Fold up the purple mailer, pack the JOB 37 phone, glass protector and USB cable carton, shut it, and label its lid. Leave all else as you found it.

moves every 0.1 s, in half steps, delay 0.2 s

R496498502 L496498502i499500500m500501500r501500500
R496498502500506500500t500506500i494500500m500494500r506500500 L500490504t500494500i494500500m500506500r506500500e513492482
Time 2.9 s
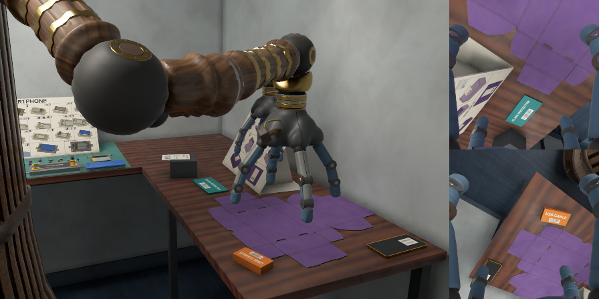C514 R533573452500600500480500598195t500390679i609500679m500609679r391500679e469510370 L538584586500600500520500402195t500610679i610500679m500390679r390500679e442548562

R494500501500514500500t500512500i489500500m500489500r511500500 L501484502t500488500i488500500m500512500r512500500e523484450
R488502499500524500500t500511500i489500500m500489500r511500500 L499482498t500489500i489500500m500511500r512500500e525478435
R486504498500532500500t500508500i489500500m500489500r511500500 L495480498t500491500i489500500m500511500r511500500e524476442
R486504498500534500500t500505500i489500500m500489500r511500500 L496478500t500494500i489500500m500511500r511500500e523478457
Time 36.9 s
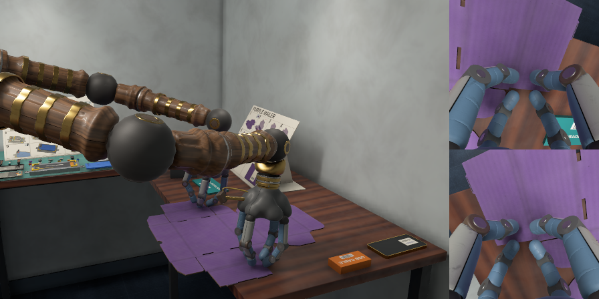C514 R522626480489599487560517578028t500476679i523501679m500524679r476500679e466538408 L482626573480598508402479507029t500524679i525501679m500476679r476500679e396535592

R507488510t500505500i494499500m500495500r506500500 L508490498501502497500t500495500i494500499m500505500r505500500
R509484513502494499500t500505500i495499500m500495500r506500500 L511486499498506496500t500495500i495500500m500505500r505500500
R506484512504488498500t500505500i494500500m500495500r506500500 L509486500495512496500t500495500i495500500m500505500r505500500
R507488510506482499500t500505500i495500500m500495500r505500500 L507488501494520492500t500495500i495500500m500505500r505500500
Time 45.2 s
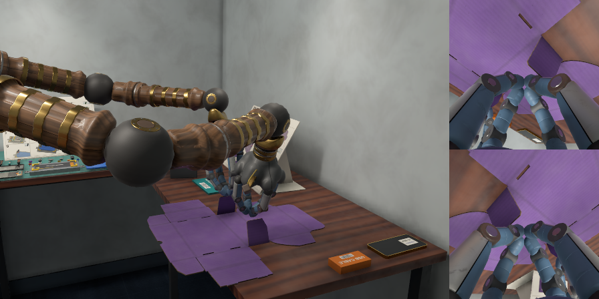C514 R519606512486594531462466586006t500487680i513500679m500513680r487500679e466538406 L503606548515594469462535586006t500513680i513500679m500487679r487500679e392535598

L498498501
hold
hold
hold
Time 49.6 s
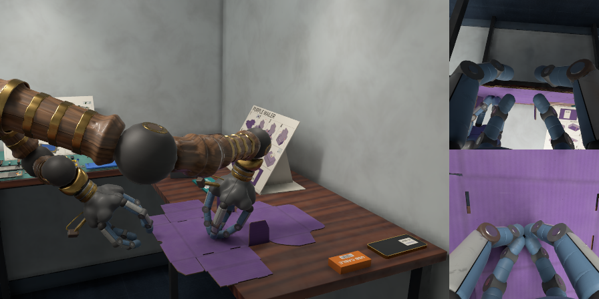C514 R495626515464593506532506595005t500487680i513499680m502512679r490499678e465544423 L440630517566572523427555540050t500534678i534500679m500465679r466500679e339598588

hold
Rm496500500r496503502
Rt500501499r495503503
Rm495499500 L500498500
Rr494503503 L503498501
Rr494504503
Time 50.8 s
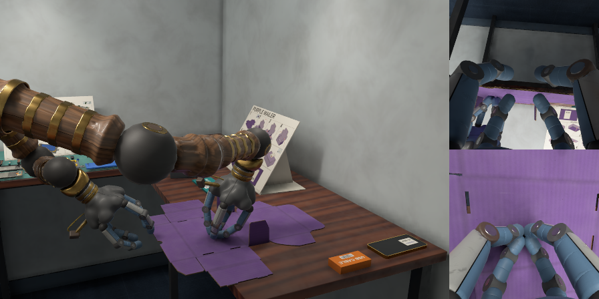C514 R495626515464593506532506595006t500486679i513499680m502512679r490499677e465545423 L441630518566571522427555540050t500534678i534500679m500465679r466500679e339598588

R493526499t500501499i497501498m494499500r494504503 L548498522e522488504
Rt500505497i491501495m497493497r503503499 L550496523e525486505
R493526499t500509495i485501492m498488493r509502495 L544490520e522488504
Rt500514492i479501487m498481488r516502490 L530480514
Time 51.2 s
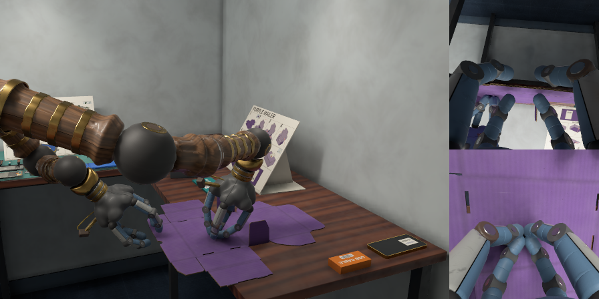C514 R495627515464593506532506595006t500486679i513499679m502511678r490499677e465545424 L450630522566572523427555540050t500534678i534500679m500465679r466500679e343596588

Rt500517491i476502485m498478486r520501487 L518464509
Rt500517490i475502483m498477485r521500486 L514454509500500500500
Rt500517490 L516448510t500499500i499498500
L525448514i497496499
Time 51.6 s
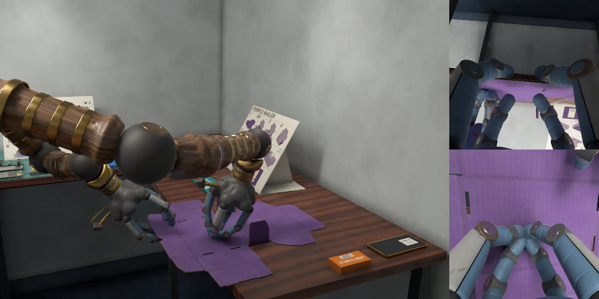C514 R495627514463593505532507594002t500488678i510498678m502510677r492500676e465545424 L456624524566572522427555540051t500536679i536502679m500465679r466500679e347594589

Rt500516491i477502485m498479486r519500487 L536454517499500503500
Rt500515491 L544464520497500504500i495495498e538472507
Ri478502485m498480487r518500488 L550476523496500505500t500496499i495494498e537470510
L552490527497502506500i494493498
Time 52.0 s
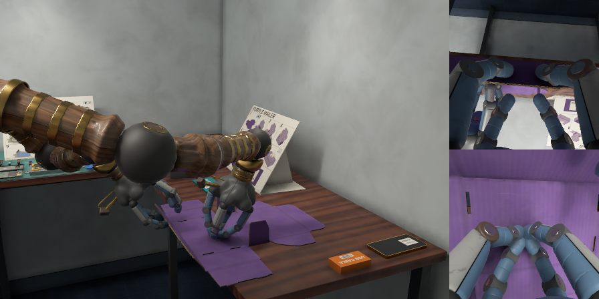C514 R495627514463593505532507595002t500488678i510499678m502510677r492500676e465545424 L462615527564573522425554540052t500537680i538503680m500465679r466500679e354589589

Rt500514492i479501486 L554502526497502506500t500497499i493493498
L549512524497500506500t500497499i494495498
L542520521495500507500i499501500
Rm498481488 L531520516497502506500i502503501
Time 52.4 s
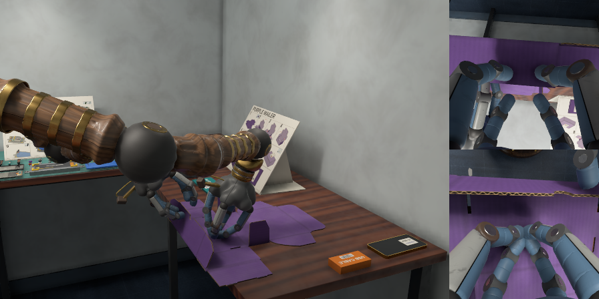C514 R495627515464593505532507595002t500488678i510498678m502510677r492500676e465545424 L473614532560577519423550539050t500535679i533497678m500465679r466500679e361585590

L518516509497502504500
R491524500r517500489 L512514505i502502501
Lt500500501
Lt500501501i501501500
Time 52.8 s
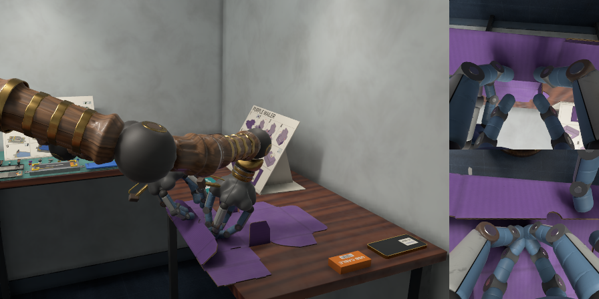C514 R496627515464593506532507595001t500489677i510499678m502510677r492500676e465544424 L477616534555581518420546537048t500533678i533499679m500465679r466500679e364583589

Lt500501502
Lt500502502
Rt500513492
hold
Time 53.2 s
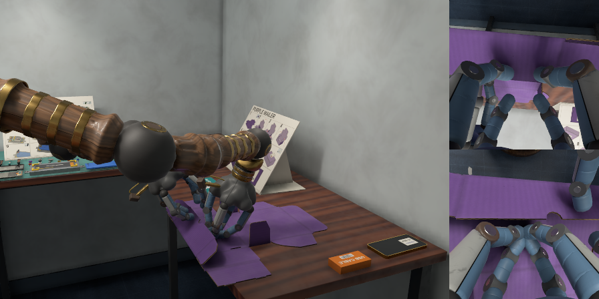C514 R496627515464593506532507595001t500489677i510499678m502510677r492500676e465545425 L477616534555581518420546537048t500533678i534500679m500465679r466500679e364583589

Lt500503502
Rt500514492
Rm498480487r518500488 Lt500503503
Lt500503503
Lt500504503
Rm498480488
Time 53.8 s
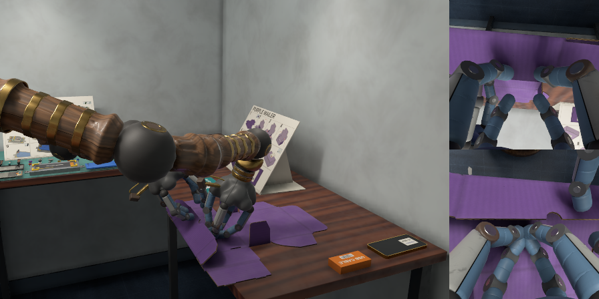C514 R496627515464593506532506595001t500489677i510499678m502510677r492500676e465545424 L477616534555581518420546538048t500533679i534500679m500465679r466500679e364583589

L503510501500502496500
Rm498481488 L492500497499502494500
Rr517500489 L475490491501502493500t500504502
R490522498503500496500 L460478485503500492500t500505501e480510508
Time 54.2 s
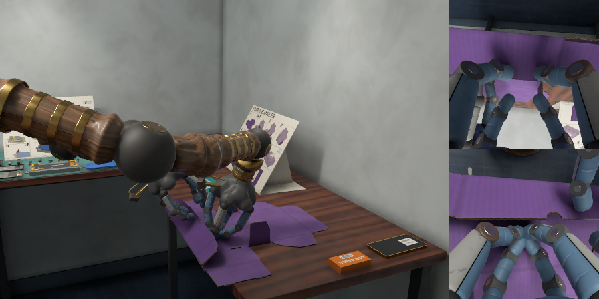C514 R496627515464593506532507595001t500489677i510499678m502510677r492500676e465545424 L476615533556581518420547538049t500534679i534500679m500465679r466500679e363583590

R489520497505502488500 L450472481500500491500t500493499i495500500m500505500r505500500e475510508
R489518497510504479500t500513492 L442476480500502491500e466516509
R487516498513506473500 L431486480497504490500t500492499i500499500m500505500r505500500e451526510
R487516498516506469500e486514430 L418500482494504489500t500494500m500505500r505500500e428534513
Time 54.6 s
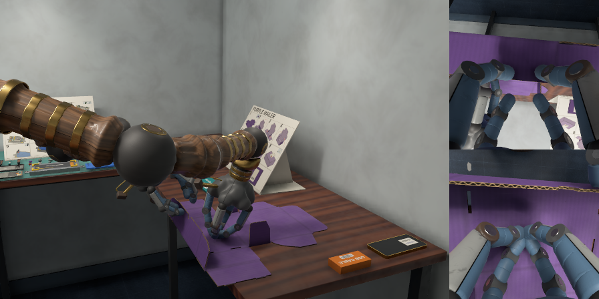C514 R495627514472596509534501594001t500489677i510499678m502510677r492500676e465545418 L467610530561577518424551539043t500530679i532501679m500468679r469500679e358586591

R488516499516506469500t500513493i478501486m499479487r519499488 L418514493491506491500t500494500m500505500r505500500e416520533
R490516498516506469500t500514492i477501485m499478486r520499487 L426522509486510491500t500494500i501500500m500505500r505500500e417488566
R491516500517508471500m499477485 L441528526480510497500t500494500m500505500r505500500e424460589
R495516503513504482500t500513492i478500485m499478486r519499487 L467520524485506501500t500494500m500505500r505500500e454466562
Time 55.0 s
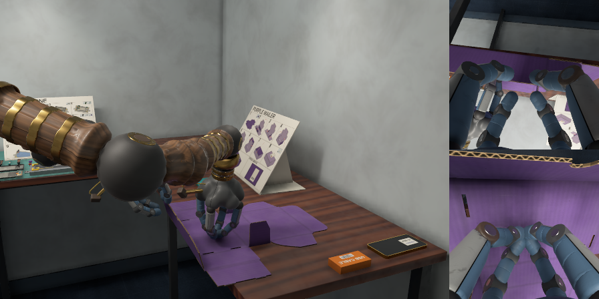C514 R494627514496598519537483592001t500490677i510500678m501511678r491501676e462546403 L450611528568572510430560539030t500523679i534500679m500474679r474500679e341589599

R497516504506500495500t500512493i479500486m499479487r518499488 Lt500494500m500505500r505500500
L500504500t500494500m500506500r506500500
R500500500500500500500m499480487 L500500500500500500500t500494500m500506500r506500500
Rt500511493i480501487r517500489 Lm500506500r506500500
